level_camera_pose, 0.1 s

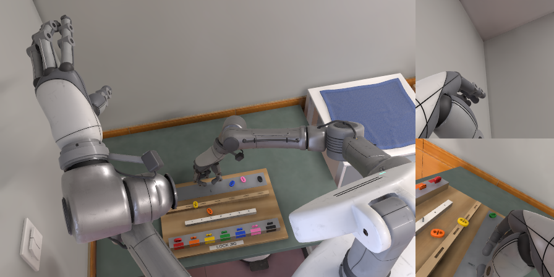R -85 1197 812, 4 98 -17, -98 0 -19, 6, tips 17 34 122, 19 67 124, 7 47 80, -11 43 71. L -213 383 494, -4 17 98, 37 92 -14, 104, tips 9 10 133, 25 -112 135, 6 -113 135, -11 -113 131. Base. Camera 1235, -6 76 65, 100 8 0
R479799453504598483402500481006t500500500i500500500m500500500r500500500 L447596373496517598537592486104t500500500i500500500m500500500r500500500 B500500500

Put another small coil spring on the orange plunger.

R479800452503598483402500482003t500502499i500497499m500500499
